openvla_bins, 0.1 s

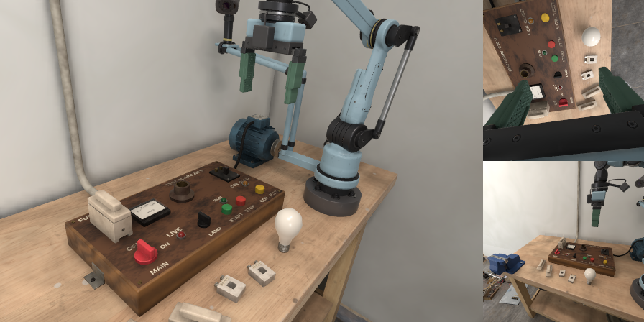R 50 -135 586, -9 90 42, 78 33 -54, 94. Camera 1340, 9 -90 -42

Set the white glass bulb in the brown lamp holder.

131 135 129 129 122 125 201
